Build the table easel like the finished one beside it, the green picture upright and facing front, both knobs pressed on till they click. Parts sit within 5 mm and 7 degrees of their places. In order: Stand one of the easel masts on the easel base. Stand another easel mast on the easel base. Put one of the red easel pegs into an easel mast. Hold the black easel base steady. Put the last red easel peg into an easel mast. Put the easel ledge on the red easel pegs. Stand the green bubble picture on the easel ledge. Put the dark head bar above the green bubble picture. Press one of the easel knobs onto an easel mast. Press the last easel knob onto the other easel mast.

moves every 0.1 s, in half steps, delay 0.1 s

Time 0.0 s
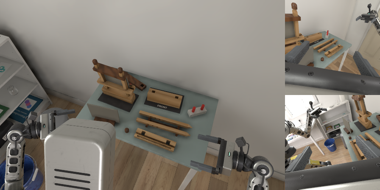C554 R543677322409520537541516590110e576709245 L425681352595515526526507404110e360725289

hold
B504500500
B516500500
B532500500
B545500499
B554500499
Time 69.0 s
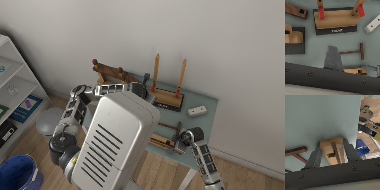C554 R531746352465593514461500408050e567714277 L504705398529587540580501441000e423685392

R500498500500500500490
R500500500500500500490
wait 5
R500498500
hold
hold
R498498499
hold
hold
R500482500
R501464498
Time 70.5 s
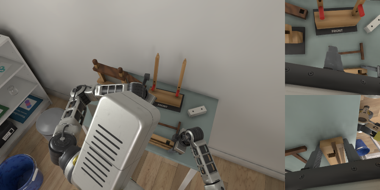C554 R531746352466593514461500408050e567714277 L504705398529587540580501441000e423685392

R503454491501500503500
R507452479503502505500
R517448455504500508500
R526446431503500510500
R533446416503500510500
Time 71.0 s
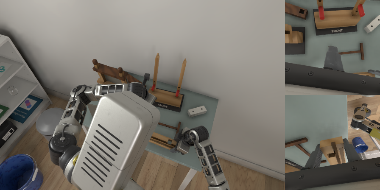C554 R533735347463592516461501408050e571710273 L504705398529587540580501441000e423685392

R536448413502500507500
R538446414501500504500
R538440420
R534434438497500497500e527446450
R528430461494500492500e531432477
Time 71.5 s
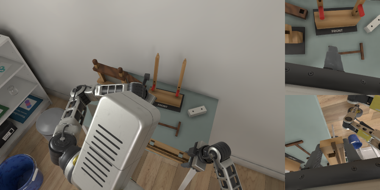C554 R542720325459589518461501408050e579703252 L504705398529587540580501441000e423685392

R518440479495500490500e527434496
R510454489496500492500e518450502
R504474495e508476501
R501490498500500500500e503492499
R500500500
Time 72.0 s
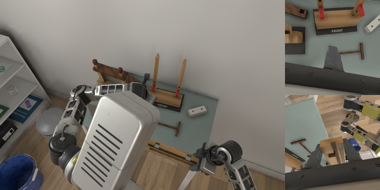C554 R547706319466593515461500408050e585689250 L504705398529587540580501441000e423685392

hold
hold
hold
R500494500 L500496500
R500482500e500482500 L500484500e499478502
R500466500e500466500 L500466500e499462502
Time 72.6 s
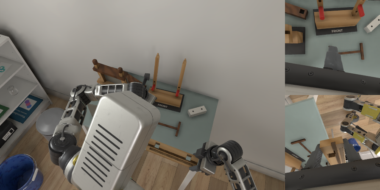C554 R547706318466593515461500408050e585689250 L504705398529587540580501441000e423685392

R500452500e501456503 L500452500e502454501
R500450500e501458503 L500452500e502458501
R500456500e499460502 L500458500e502460501
R498462499e498462499 L500462500e500462500
R498466499e499462497 L500466500e498462499
